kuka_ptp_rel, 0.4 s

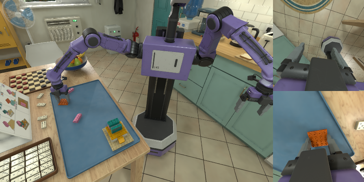R joints 131 42 -40 74 27 -54 -64, 360 -681 24, 0 1 -100, 25 -97 -1, 57. L joints 156 -12 -36 106 46 -73 -23, 442 407 240, 0 0 -100, 0 -100 0, 94. Torso joints 664. Base. Camera 1012 -56 720, -78 -12 -62, -18 98 3

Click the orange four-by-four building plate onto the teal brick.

R: PTP_REL {A1 8.63, A2 -7.99, A3 -3.96, A4 8.24, A5 -0.19, A6 -2.00, A7 1.84}
R: GRIP(45.8)
L: PTP_REL {A1 -0.04, A2 0.27, A3 -0.17, A4 0.02, A5 -0.06, A6 0.12, A7 -0.30}
